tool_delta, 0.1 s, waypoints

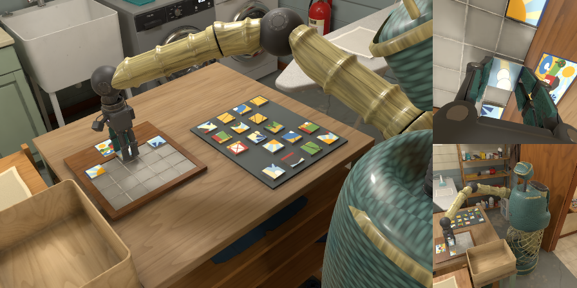R -340 745 1014, 0 100 0, -61 0 79, 50. Base. Camera 794, -5 59 80, 100 8 0

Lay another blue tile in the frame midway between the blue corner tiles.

R501501509500500500497 B500500500
